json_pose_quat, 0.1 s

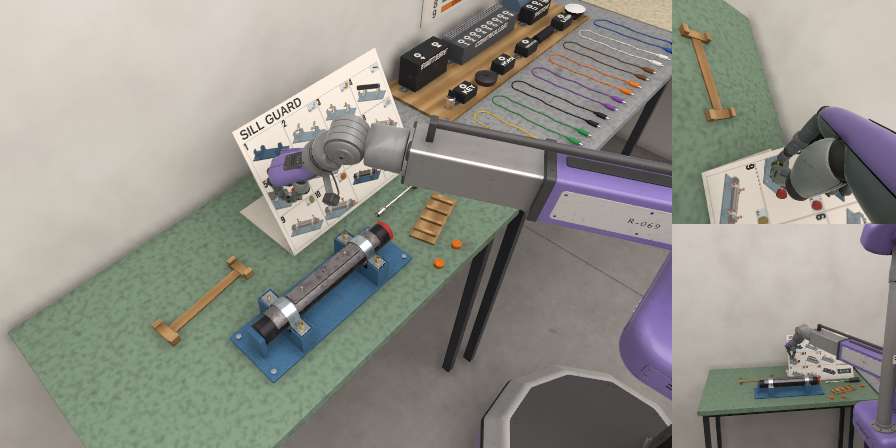R 765 328 171, 19 -21 -96, 84 55 4, 0, tips 16 43 122, 16 64 122, 7 33 71, -8 28 64, -17 31 57. Base. Camera 200 811 929, 45 -48 -75, -75 -66 -2
{"arm": {"position": [0.765, 0.328, 0.171], "rotation": [0.134, 0.474, 0.869, -0.050], "gripper": 0.000, "thumb": [0.016, 0.043, 0.122], "index": [0.016, 0.064, 0.122], "middle": [0.007, 0.033, 0.071], "ring": [-0.008, 0.028, 0.064], "little": [-0.017, 0.031, 0.057]}, "base": [0.000, 0.000, 0.000]}

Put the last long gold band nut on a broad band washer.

{"arm": {"position": [0.749, 0.358, 0.158], "rotation": [0.136, 0.389, 0.911, -0.034], "thumb": [0.016, 0.054, 0.118], "index": [0.016, 0.057, 0.121], "middle": [0.007, 0.033, 0.070], "ring": [-0.009, 0.029, 0.062]}}
